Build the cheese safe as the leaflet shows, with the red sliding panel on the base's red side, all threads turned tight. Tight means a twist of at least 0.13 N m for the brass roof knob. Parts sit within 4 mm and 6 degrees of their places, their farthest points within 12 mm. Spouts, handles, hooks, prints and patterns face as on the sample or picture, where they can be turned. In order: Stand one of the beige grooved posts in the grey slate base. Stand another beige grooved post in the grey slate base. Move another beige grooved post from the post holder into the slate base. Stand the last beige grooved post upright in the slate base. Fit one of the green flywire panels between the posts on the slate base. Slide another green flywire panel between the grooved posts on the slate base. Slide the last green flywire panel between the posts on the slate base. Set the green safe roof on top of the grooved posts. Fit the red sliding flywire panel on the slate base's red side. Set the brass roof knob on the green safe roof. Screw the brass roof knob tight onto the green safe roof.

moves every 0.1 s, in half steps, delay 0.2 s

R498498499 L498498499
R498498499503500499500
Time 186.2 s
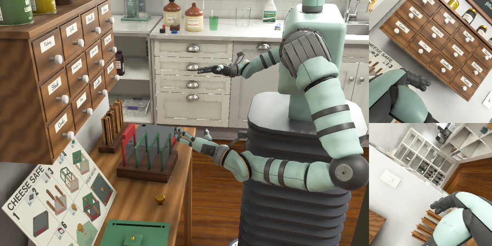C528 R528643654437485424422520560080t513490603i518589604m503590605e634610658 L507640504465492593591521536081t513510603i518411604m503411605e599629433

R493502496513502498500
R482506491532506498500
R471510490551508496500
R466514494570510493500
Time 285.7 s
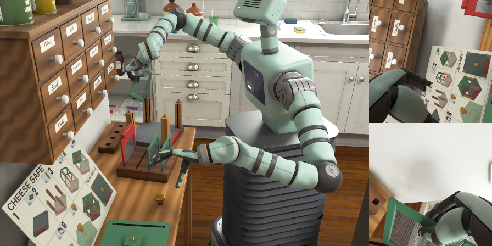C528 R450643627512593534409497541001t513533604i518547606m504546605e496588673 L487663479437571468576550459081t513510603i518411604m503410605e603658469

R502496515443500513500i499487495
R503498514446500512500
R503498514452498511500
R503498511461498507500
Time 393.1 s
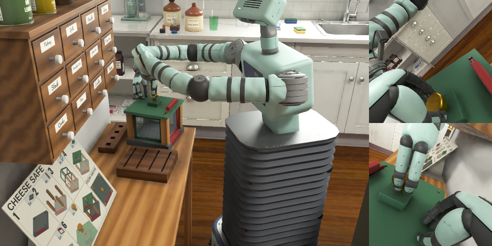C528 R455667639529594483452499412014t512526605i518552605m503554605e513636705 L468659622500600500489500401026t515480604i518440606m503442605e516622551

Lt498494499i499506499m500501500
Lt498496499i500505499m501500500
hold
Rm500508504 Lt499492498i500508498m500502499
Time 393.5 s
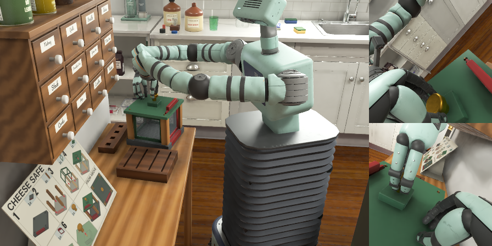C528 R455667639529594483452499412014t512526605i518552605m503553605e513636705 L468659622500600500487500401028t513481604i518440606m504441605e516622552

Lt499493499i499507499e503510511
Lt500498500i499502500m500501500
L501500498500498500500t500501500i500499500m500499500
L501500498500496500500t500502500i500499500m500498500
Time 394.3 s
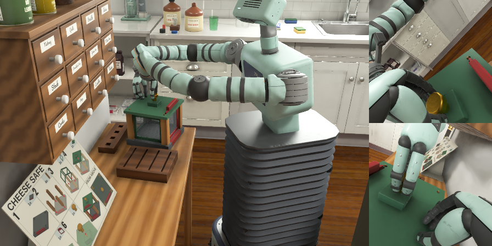C528 R455667639529594483452499412014t512526605i518552605m504553605e513636705 L467659622500600499507499400033t513483605i518437606m504438605e515623546

L507498497503390499500
L505498499503388499500m500499500
L503496502501388498500i499501499
L503496502501388498500
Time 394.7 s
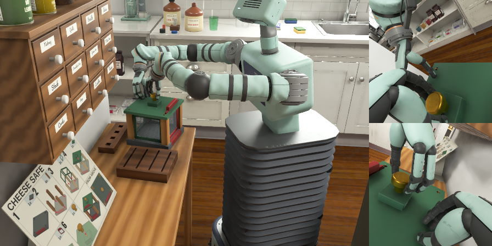C528 R455667638529594483452499412013t512526605i518552605m503552605e513636705 L468660622500600499578500437036t513485604i518436606m504437605e515611539

L503496499500394500500
L501496498499434502500
hold
L501496498500496500500
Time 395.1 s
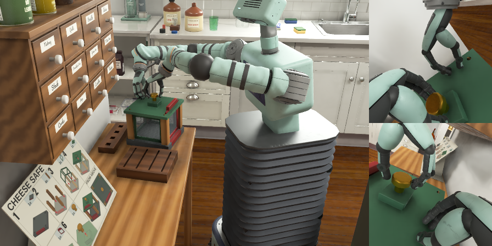C528 R455667639529594483452499412014t512526605i518552605m503553606e513636705 L468659622500600500600500502035t513485604i517437605m504437605e518603552

L501496498
hold
Lt500497500i500502500m500502500
Rm500509504 L503498499500502500500t500495500i500504500m500504500
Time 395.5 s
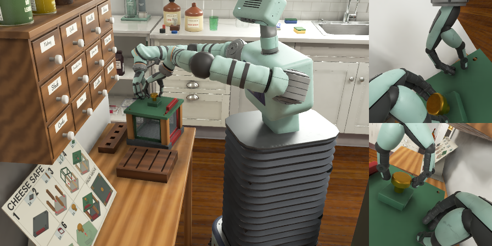C528 R455667638529594483452499412013t512526605i518552605m503552605e513636705 L468659622500600500600500504035t513485604i517437605m504437605e518602553

L501498498500512500500m500504500
L501498498500550500500t500499500i500499500m500501500e489514456
L501500498501590498500t501485496i500508498m500503499
L499500497501610498500t502471489i500518495m500508497
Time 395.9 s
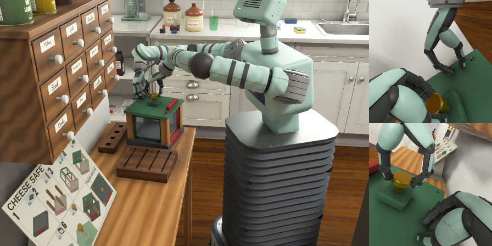C528 R455667639529594483452499412014t512526605i518552605m504553606e513636705 L469659622500600500597500478030t513482605i517438605m504440605e517603549

Rm499509503 L498498496500614500500t504463482i499526491m500512495
L497498498502614501500t503466484i499524492m500511496
L496498500502612501500t503467485m500512496
L496498500502610501500t501469487i501522493m501510497
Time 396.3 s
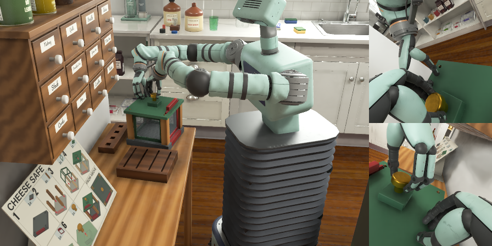C528 R455667638529594483452499412014t512526605i518552605m503553605e513636705 L468659622500600499547499412025t515478604i517440605m503442604e514617538

L497498501501604498500t500475491i500518495m501507498
R504508498501500498500 L502498501501568498500t498482494i499513497m501504499
L502498501502526501500t497489497i498508498m500501500
R504508498 L503498499t497492498i499506499
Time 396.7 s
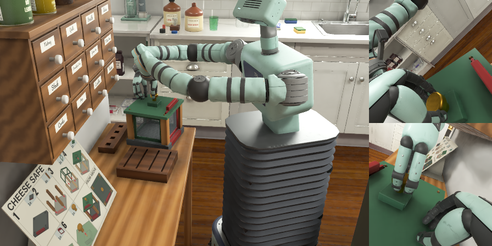C528 R455667639529594483452499413014t512526605i518552605m503553605e513636705 L468659622500600500489500401025t515479604i519440605m503442604e516622551

Rm500508504 Lt497494499i499504500m500500501
Lt497493499i499505499
Lt498488497i499508498m501502499
Lt499483495i499511497m501504498
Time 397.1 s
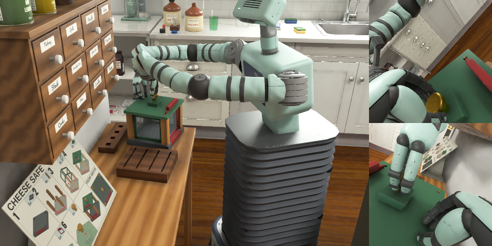C528 R455667638529594483451499413014t512526605i518552605m503553605e513636705 L468659622499600500487500401027t514480604i518440605m504441605e516622552

Lt499484496
Lt499487497i499508498m500503499e503508511
L501498498501498498500t500496499i500503499m500501500
L501500498501496498500t500501500i500499500m500499500
L501498498500496500500t500502500i500499500m500498500
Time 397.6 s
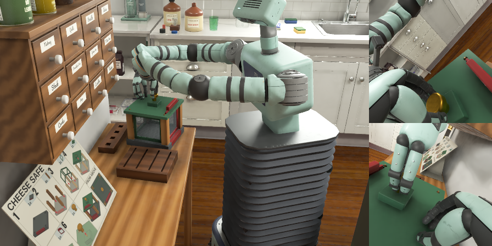C528 R455667639529594483451499413014t512526605i518552605m503553605e513636705 L468659622500600500487500401027t514480604i518439605m504441605e517623552

L501498498500488500500t500502500i500498500m500498500e497494486
L501498498498448499500t500502500i500498500m500497500
L502498497498408499500i500498500
L506498494502394501500i499500500
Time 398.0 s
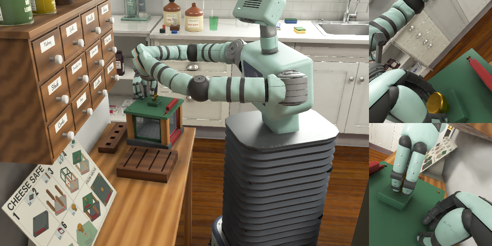C528 R455667638529594483451499413014t512526605i518552605m504553605e513636705 L467659622500600499516499401033t514483604i518437605m504439605e515623546

L507496497502390501500t499501500i500501500
Rm499509504 L506498501503388499500i500501500
L504498500503388499500
L504496500500388500500
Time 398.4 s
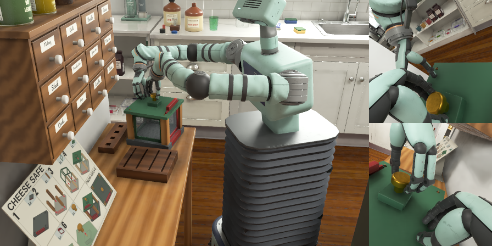C528 R455667638529594483451499413014t512526605i518552605m504552605e513636705 L468660622500600499578499438034t513484604i518437605m504438605e515611539

L503494499500396500500
L501496498501434503500
Lm500499500
Li500499500
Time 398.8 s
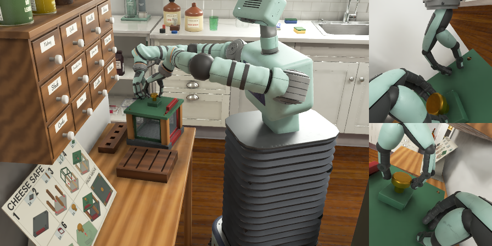C528 R455667639529594483452499413014t512526605i518552605m503553606e513636705 L468659622499600500600501503034t513484604i518437605m504438605e518602552

hold
L502496501t500497500i500502500m500502500
Rm499509503 Lt500495500i500504500m500504500
L503498499501510498500i500504500
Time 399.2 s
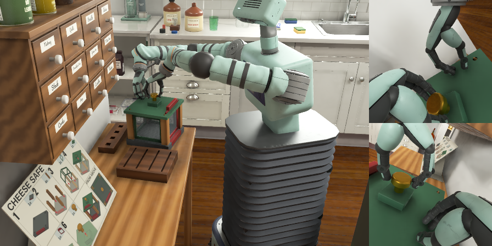C528 R455667638529594483452499413013t512526605i518552605m503552605e513636705 L468659622499600500600501504034t513484604i518437605m504437605e518602553

L501500498499552497500t500499500i500499500m500499500
Rm500508503 L499498497498592499500t501485496i499509498m500503499e483538427
L499498497500608500500t502471489i499519494m500508497
L499498497503612499500t503463483i499525491m500512496
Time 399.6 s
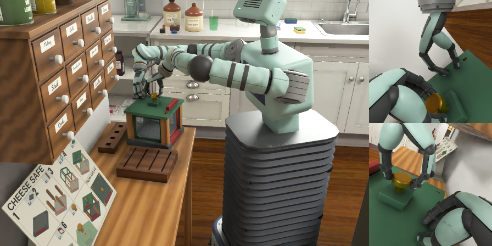C528 R455667638529594483452499413014t512526605i518552605m503553605e513636705 L468659622501600499594499467029t514481604i518439605m504439605e516606544

L497498498503614499500t503466485m500510497
L496498500502612501500i499524492m500511497
L496498500502610501500t502470488i499520494m500509498
L497498501500604500500t500475491i499516495m500506498
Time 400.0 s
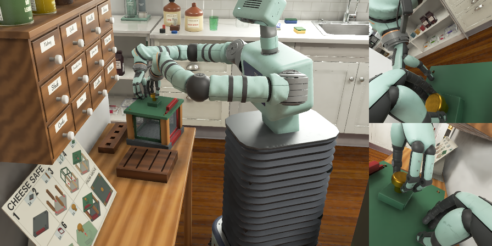C528 R455667638529594483451499413014t512526605i518552605m503553605e513636705 L468659622500600499527499404025t515479604i518440605m503442604e514620539

L500500500501568498500t498483495i499511497m501503499
L502500501503526499500t497489498i499507499m501500500
Rm499507504 Lt497493498i499506499m501500500
Rm499506504 Lt497494498i499504499m500499500
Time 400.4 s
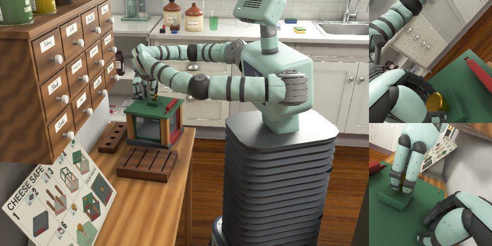C528 R455667638529594483452499413014t512526605i518552605m504554605e513636705 L468659622500600501487501401027t514480605i519440605m504441605e517622552

L501498498500500500500t497495499i499504499
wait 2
Rm500505503
Li499505499
Lt499486497i499510498m500503500
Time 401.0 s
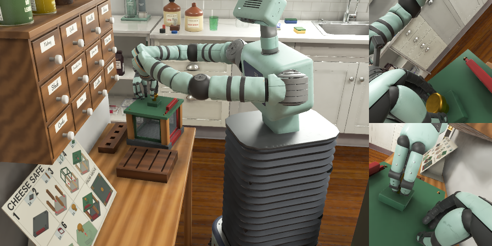C528 R455667638529594483452499413014t512526605i518552605m504554606e513636705 L468659622500600501486501401028t513481604i518439605m503440605e516622552

Lt500477493i499516496m500506498e503508511
Lm500506498
Rm499504502 L502498501498498499500t500491498i500506499m500502499
L502500501498496499500t500502500i500499500m500499500
L502500501500496500500t500502500i500498500m500498500
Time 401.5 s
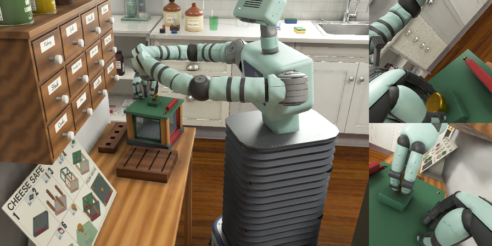C528 R455667638529594483452499413014t512526605i518552605m504554606e513636705 L468659622500600500487500401026t514480604i518440605m503442604e517623553

L501498498500492500500t500502500i499497500m500497500
Rm499504502 L501498498500458500500t500502500m500497500e489500449
L502498497500414500500
L505500496500394500500i500501500
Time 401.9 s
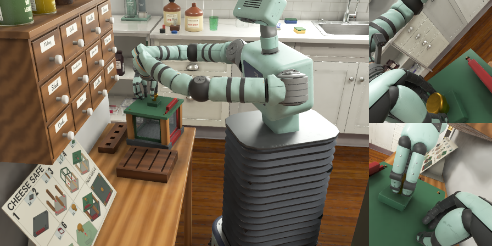C528 R455667638529594483452499412014t512526605i518552605m503554606e513636705 L467659623500600500503500400032t514483605i518437605m503439604e516623547

Rm499503502 L505498499501392498500t499502500i500501500
L506496501503390499500
L504496500502388501500
L503496499500388500500
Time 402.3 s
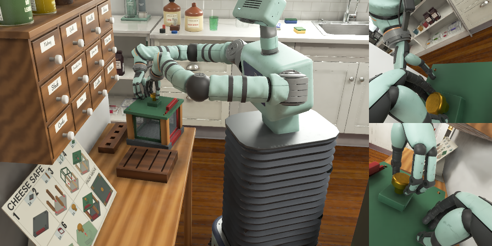C528 R455667638529594483452499412014t512526605i518552605m503553605e513636705 L468660622500600499582499442035t513485605i518437605m503438604e514613539

L503496499500390500500
L501496498502424501500
hold
Rm500502502 L501498498500494500500m500500501
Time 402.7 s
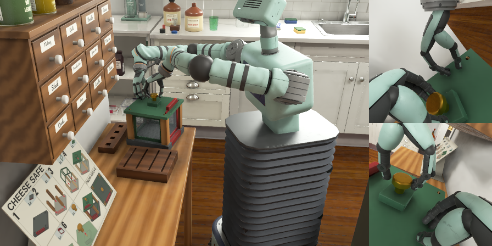C528 R455667638529594483452499412014t512526605i518552605m503554605e513636705 L468659622500600501600500503035t513485605i518437605m503438604e517603552

Lm500499501
Rm500502502 Li500499500
Lt500498500i500501500m500502500
L502498501500502500500t500497500m500501500
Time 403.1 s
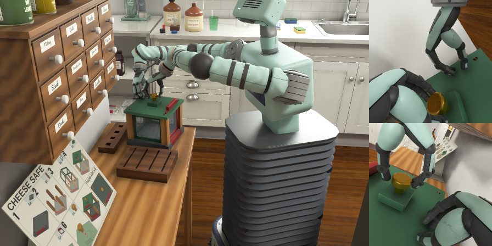C528 R455667638529594483452499412014t512526605i518552605m504553605e513636705 L468659622500600500600500504035t513485605i518437605m503437605e518603553

L503498499500506500500t501485497i500509498m501505498
L501498498500542500500t500496500i500503500m500504500
L500498500499586497500t500490498i500507499m500503499
L499498497501608498500t502476492i499517495m500507498
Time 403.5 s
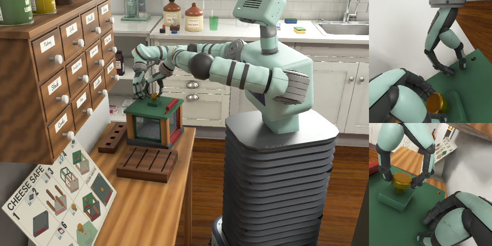C528 R455667638529594483452499412014t512526605i518552605m504554605e513636705 L468659622500600500598500481029t513481604i518439605m503441605e517605549

L499500497502612501500t504464484i499525491m501511496
Rm499502502 L498498499500612500500t504468487i499523492m501510497
L497498501500614500500t503471488
L499498502502612501500t502474490i499520494m500508497
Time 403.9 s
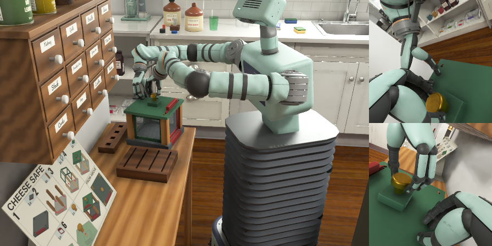C528 R455667638529594483452499412014t512526605i518552605m504553605e513636705 L468659622501600499560499420025t513478604i518439605m504442604e514617538

L499498502503608499500t501479493i500515496m500506498
L502498501501576498500t500487497i500510498m500503499
L504498500503532499500t499492498i500508499m500501500
L503498499t499494499i499506499m500501500
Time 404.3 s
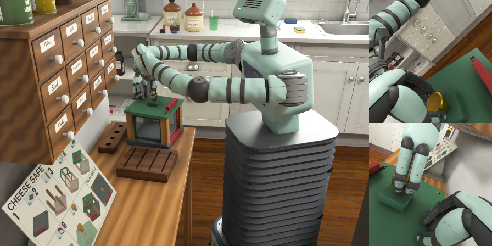C528 R455667638529594483452499412014t512526605i518552605m503553605e513636705 L468659622500600500490500401026t514479604i518439605m503442604e516622552

Lt500496499i500504499m500500501
Lt500495499i500506499m500501500
Lt500490498i500508498m500502499
Lt500486496i499511497m500504498
Lt501487497i499510498e504508509
Lt500495499i500504500m500501500
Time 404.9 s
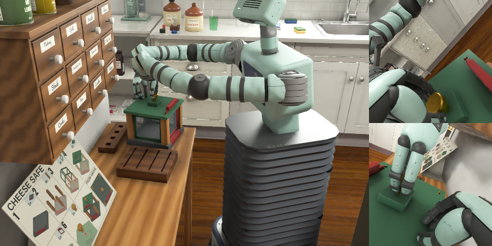C528 R455667638529594483452499412014t512526605i518552605m503553605e513636705 L468659623500600501487501401026t513480604i518440605m503442605e517622553

L503498499500496500500t500501500i500499500m500499500
Lt500502500i500499500m500498501
L501498498500492500500t500502500i500498500m500497500e496494491
L501498498497458501500t500503500i500498500m500497500
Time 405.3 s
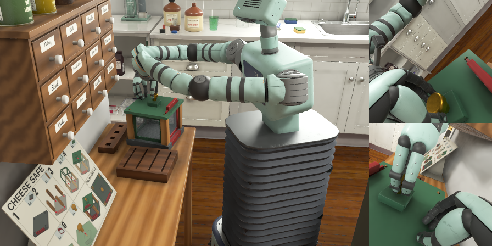C528 R455667638529594483452499412014t512526605i518552605m503553605e513636705 L468659623500600500488500401029t513481604i518438605m503441605e517624553

L502498497497416501500i500498500
L505498496502394501500m500498500
L505498499503390499500i500501500
L506498501503390499500t500501500i500501500
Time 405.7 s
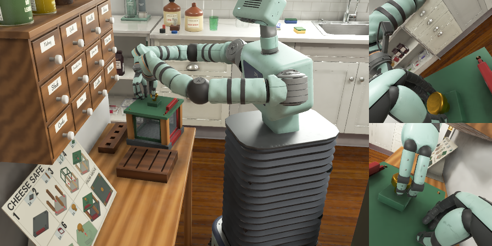C528 R455667638529594483452499412014t512526605i518552605m503552605e513636705 L467660622500600498532498405034t513484604i518436605m503438605e515620539

L504496500502388501500
L503496499502388501500
L502496501500390500500e519454581
L502496501500426500500
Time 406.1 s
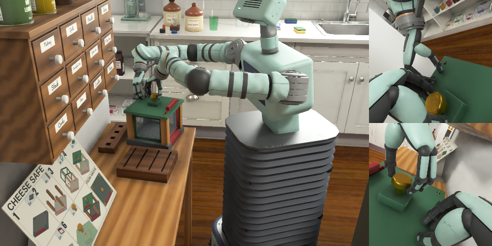C528 R455667638529594483452499412014t512526605i518552605m503553605e513636705 L468660622500600500592500461035t513484604i518436605m503437605e516607545

L503496499500470500500
hold
hold
hold
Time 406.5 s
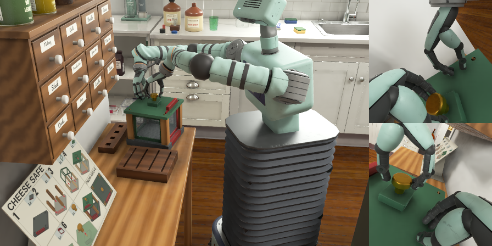C528 R455667638529594483452499412014t512526605i518552605m503553605e513636705 L468659622500600500600500504035t513484604i518437605m503437605e518604553

hold
L502498501
L502498501
hold
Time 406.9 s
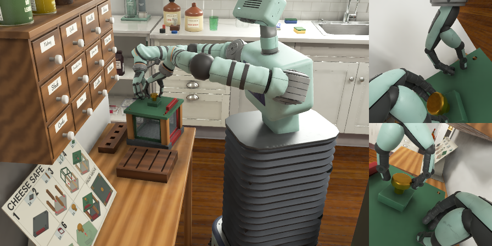C528 R455667638529594483452499412014t512526605i518552605m503553605e513636705 L468659622500600500600500504035t513484604i518437605m503437605e518604553

hold
Rm500502502 L500498500500502500500t500496500i500505500m500504500
L500498500500512500500t500495500
L501498498500550500500t500498500i500502500m500502500
L501498498500590500500t501490498i499507498m500502499
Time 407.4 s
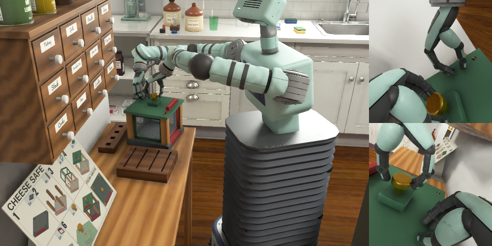C528 R455667638529594483452499412014t512526605i518552605m504553605e513636705 L468660622500600500600500500030t513482604i518439606m503440605e517604552

L501498498500610500500t502475492i499517495m501507498
L499498497500614500500t504465485i499525491m501511496
L498498499502614501500t503468486i499524491
Rm499503502 L497498501503612499500t503470488m500510497
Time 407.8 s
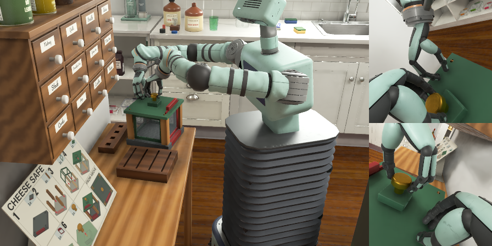C528 R455667638529594483452499412013t512526605i518552605m504552605e513636705 L468660622501600499579499439026t513479604i518439605m503441604e514614539

L497498501501610498500t502473490i499521493m500509497
L499498502500604500500t501478492i500517495m500506498
L502498501502568501500t499485496i500512497m500503499
L503498499503526499500t498490498i500509499m500501500
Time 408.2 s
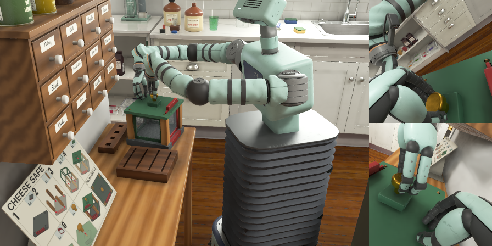C528 R455667638529594483452499412014t512526605i518552605m503553605e513636705 L468659622500600499507499400025t514479604i517440605m503443604e516623549

Lt498493499i500507499
Lt498496499i500505499m501500500
Lt498498499i500504499
L503498499t499496499i499506499
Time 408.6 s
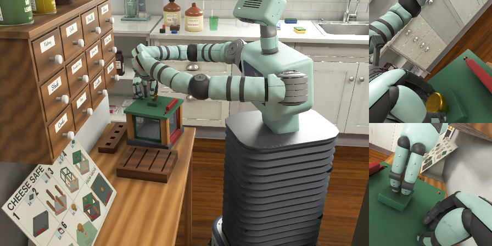C528 R455667638529594483452499412014t512526605i518552605m503553605e513636705 L468659623500600500487500401027t513480604i518439606m503441605e517622553

Lt499492498i499508498m500502499
Lt500491499i499507499e503510507
L501498498500498500500t500497500i500502500m500501500
L501498498500496500500t500501500i501499500m500499500
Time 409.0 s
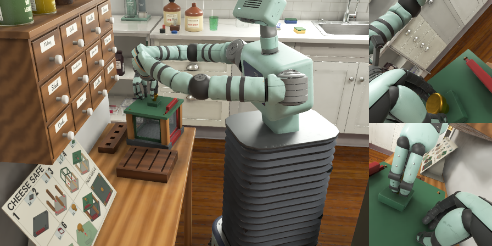C528 R455667638529594483452499412014t512526605i518552605m503553605e513636705 L468659623500600500487500401028t513481604i518440605m504441605e517623553

L501498498500496500500t500502500i501498500m500498500
L501498498500488500500t500502500i500498500m500497500e496496484
L501498498499450502500t500502500i500498500
L502496497499410502500
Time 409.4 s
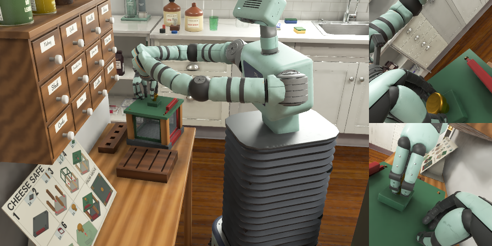C528 R455667638529594483452499412014t512526605i518552605m503553605e513636705 L468660623500600500490500400031t512482604i519438606m504440605e516623551

L505498496502392501500m500499500
L505498499503390499500t500501500i499500500m500499500
L506496501503390499500
L506496501503388499500m500499500
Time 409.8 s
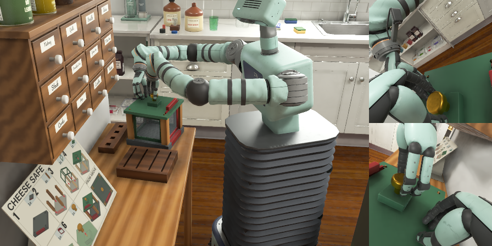C528 R455667638529594483452499412013t512526605i518552605m503552605e513636705 L468660622500600499563499422034t512484604i519436606m504438605e514617538

L504496500503388499500e512442565
L502496501500394500500
L500496500499434502500
hold
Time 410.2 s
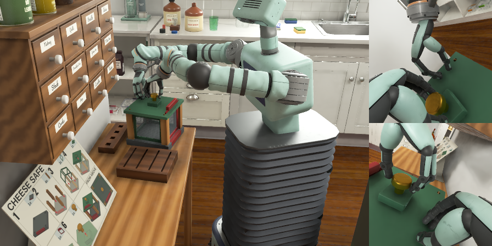C528 R455667638529594483452499412014t512526605i518552605m503553605e513636705 L468660622500600501600500494035t512484604i518436606m504437605e517604550

L502498497500496500500
hold
hold
L502498501498502499500t500497500i500504500m500502500
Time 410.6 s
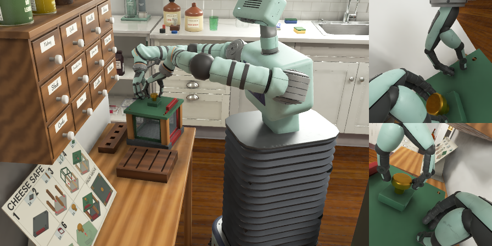C528 R455667638529594483452499412013t512526605i518552605m503552605e513636705 L468660622499600501600501504035t512484604i518436606m504437605e518604553

L502498501498512499500t500495500i500506500m500504500
L502498501501550498500m500504500
L501498498501592498500t501493499i500506499m500501500
Rm500502501 L500498496500610500500t502479493i500516495m500505498
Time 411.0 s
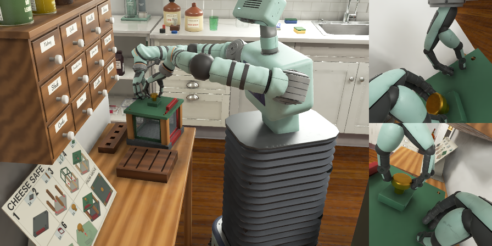C528 R455667638529594483452499412014t512526605i518552605m503553605e513636705 L468660623500600500600500495030t512482604i518439606m504439605e516605549

L499498497500612500500t504467486i499524491m500510496
L498498499500612500500t502472489i499522492m500509497
L497498501503612499500t502473490i499523493m500509498
L499498502503610499500t502476491i499520494m500507498
